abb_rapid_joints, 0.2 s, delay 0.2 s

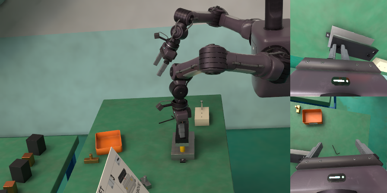R joints 100 52 -81 110 -84 -17 -47, 571 -200 285, 56 3 -83, 20 -97 10, 110. L joints 115 32 -127 108 -62 13 -5, 457 149 109, 0 0 -100, 21 -98 0, 15. Torso joints 770. Base. Camera 363 1847 1053, 13 -91 -41, -99 -10 -9
T_ROB_R: MoveAbsJ [99.7,51.8,-80.8,109.7,-83.7,-16.5,-47.5], vmax, fine, tool0;
T_ROB_R: g_MoveTo 110.0;
T_ROB_L: MoveAbsJ [114.6,31.8,-126.7,107.9,-62.0,12.9,-5.5], vmax, fine, tool0;
T_ROB_L: g_MoveTo 15.3;
Set_torso [769.9];
Set_base [0.0,0.0,0.0];

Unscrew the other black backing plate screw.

T_ROB_R: MoveAbsJ [99.8,51.8,-80.8,109.6,-83.7,-16.4,-47.5], vmax, fine, tool0;
T_ROB_L: MoveAbsJ [115.6,31.4,-127.8,108.4,-60.9,13.4,-55.6], vmax, fine, tool0;
